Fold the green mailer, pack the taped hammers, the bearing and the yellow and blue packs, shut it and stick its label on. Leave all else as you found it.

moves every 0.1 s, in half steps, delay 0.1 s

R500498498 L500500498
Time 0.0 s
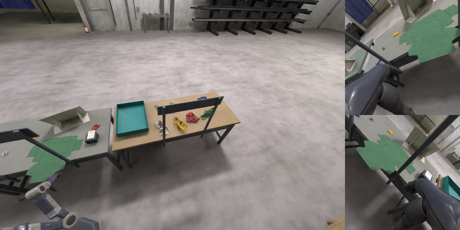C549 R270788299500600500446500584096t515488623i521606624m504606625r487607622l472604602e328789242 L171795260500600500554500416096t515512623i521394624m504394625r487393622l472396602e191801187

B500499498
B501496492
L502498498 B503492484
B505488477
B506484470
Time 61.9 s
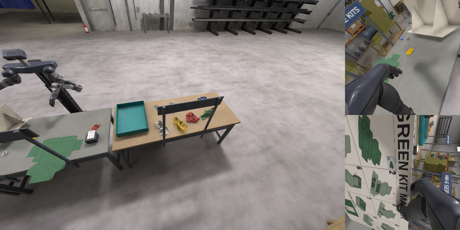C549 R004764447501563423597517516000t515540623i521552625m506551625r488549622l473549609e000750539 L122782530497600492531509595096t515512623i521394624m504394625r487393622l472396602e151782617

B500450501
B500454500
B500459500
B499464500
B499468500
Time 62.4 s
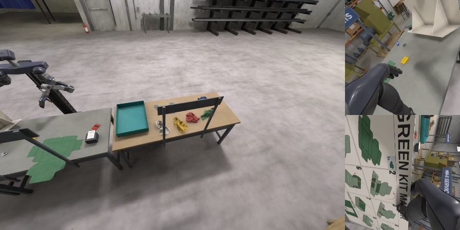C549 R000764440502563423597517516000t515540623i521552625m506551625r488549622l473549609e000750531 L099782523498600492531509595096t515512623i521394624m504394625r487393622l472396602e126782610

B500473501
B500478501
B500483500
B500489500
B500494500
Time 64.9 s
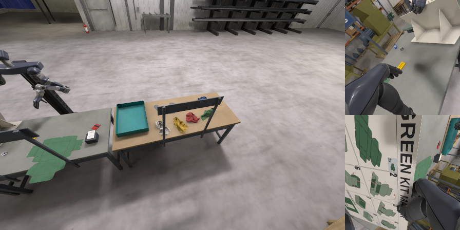C549 R000781441494558419585546525000t514539624i521551625m502551624r488550622l473549609e000749518 L085782520497600492530509595096t515512623i521394624m504394625r487393622l472396602e111782606

hold
Rm501489494
Rm498491495
Rt500529486i498478488m499493497r500496498 L501500494498498500500
Rt500510497i499492497m503498499r500499499 L510502455492490502500
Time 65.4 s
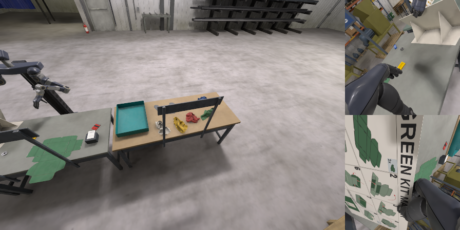C549 R000782442491556417583550524000t514539624i521551625m504550624r488550622l473549609e000748515 L085782519497600491530509595096t515512623i521394624m504394625r487393622l472396602e111782606

Rt501499500i500501500m503500500r500501500l500501500 L521504411486482503500
Rt500498500i500502500m503502500r500502500l500503500 L527508391482480504500
R500498500t500497500i501503500m502503500r500503500l500504500 L526508387480478502500e499498449
R507484505t500497500i500504500m501504500r501505500l500505500 L524506388480476502500e498496447
R518466508t501489500i500515501m500512501r501514500l499515500 L524506390480476501500e495496444
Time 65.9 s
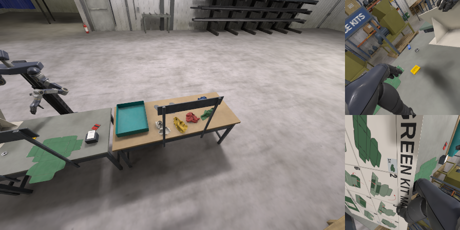C549 R000782442491556417583550524003t514535624i521553625m508553625r487552622l473552609e000748515 L090784496496598480515521597096t515512623i521394624m504394625r487393622l472396602e111782595

R527448510t501482500i500517500m499521501r500524500l499524500 L527506391480476501500
R531438511502502500500t501477500i500520500m499522500r500526500l501524501 L526506389479478499500
R531442509506506499500t500482500i500520500l501518500 L524506388479478499500
R526454506512514497500t500490500i500515500m497512500r500511499l501510500 L522506397481478498500
R518466498519524494500l500506499e538464471 L514502437487486497500
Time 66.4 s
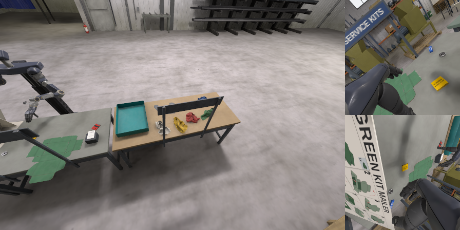C549 R000768444489558420584548523055t515510624i521581625m507579625r488582622l473582610e000740509 L098786462502592462493538592096t515512623i521394624m504394625r487393622l472396602e108780578

R512476491526532490500m498505500l500505499 L506498480
R508482488528536487500 L500496500496498499500
R507486486526536486500
R504488483525536482500
R501490479522536479500
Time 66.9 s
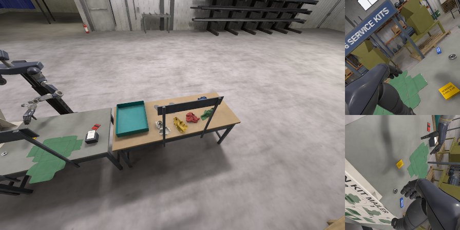C549 R000764442475578442594535505063t515508624i521586625m504585625r488587621l472588609e000734503 L099786456505591458489542590096t515512623i521394624m504394625r487393622l472396602e106780573

R499490480519536477500
R502490481519536475500e511500495
R500490482515536474500
R498492484511532477500 L501498504
R498496492507520484500
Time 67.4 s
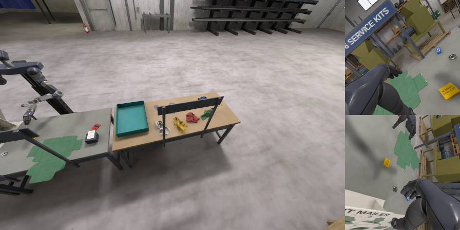C549 R001762437479592466596513476063t515508624i521586625m504585625r488587621l472588609e000734501 L099786456505591458489542590096t515512623i521394624m504394625r487393622l472396602e106780573

hold
R500498502
hold
hold
B502504500
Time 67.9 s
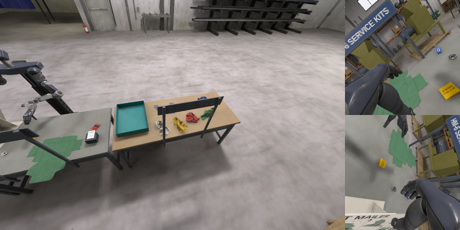C549 R001762436481593469595509471063t515508624i521586625m504585625r488587621l472588609e000735501 L099786456505591458489542590096t515512623i521394624m504394625r487393622l472396602e106780573

B505510499
B508518498
B511525497
B514532496
B517538496
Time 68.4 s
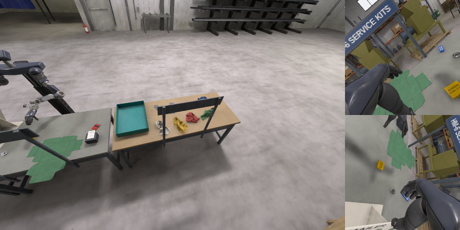C549 R009762434481593469595509471063t515508624i521586625m504585625r488587621l472588609e000735501 L107786454505591458490542590096t515512623i521394624m504394625r487393622l472396602e113780572

B520544496
B522549495
B524553494
B525556493
B527560493
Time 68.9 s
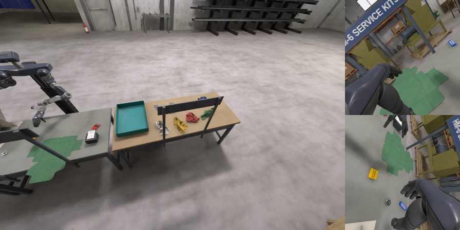C549 R035762430481593469595509469063t515508624i521586625m504585625r488587621l472588609e000735498 L133786448504591458492542590096t515512623i521394624m504394625r487393622l472396602e140780566

B528562493
B528563493
B528563494
B529563494
L498498502 B528562493
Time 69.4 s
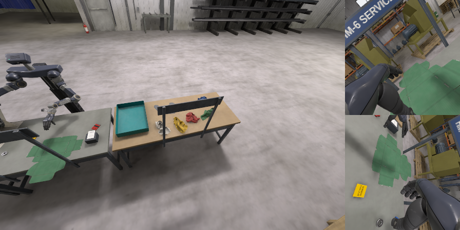C549 R068762425480593470594510466063t515508624i521586625m504585625r488587621l472588609e000736495 L167786440503591458494542590096t515512623i521394624m504394625r487393622l472396602e176780557

B527559493
B525556494
B523553495
B521548495
B520542495
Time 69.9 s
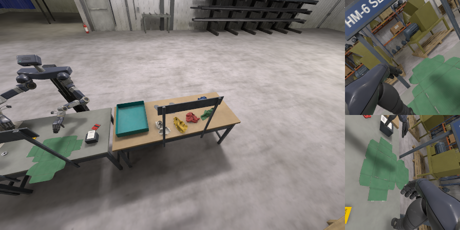C549 R098762418479593470593510464063t515508624i521586625m504585625r488587621l472588609e027735490 L197786431502591458496542590096t515512623i521394624m504394625r487393622l472396602e210780548

B517537496
B514531497
B510524497
B507517498
B504509499
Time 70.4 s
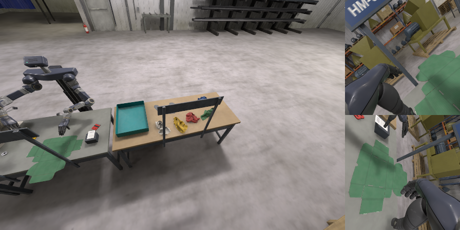C549 R114762415478593471592510463063t515508624i521586625m504585625r488587621l472588609e046735487 L213786426501591458497542591096t515512623i521394624m504394625r487393622l472396602e230780542

hold
hold
hold
hold
hold
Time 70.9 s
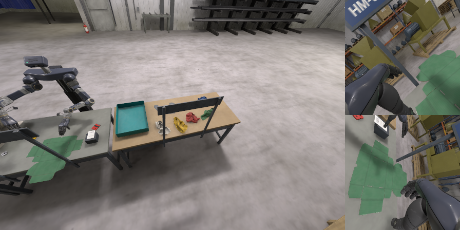C549 R115762414479593471592509463063t515508624i521586625m504585625r488587621l472588609e048735486 L214786426501591458498542591096t515512623i521394624m504394625r487393622l472396602e232780542

hold
Li499500500m500504500
Li498500500m500524497r500516501l500505502
Li496500500m501550480r500544493l502529507
Li495500500m502554456r502562465l506557491
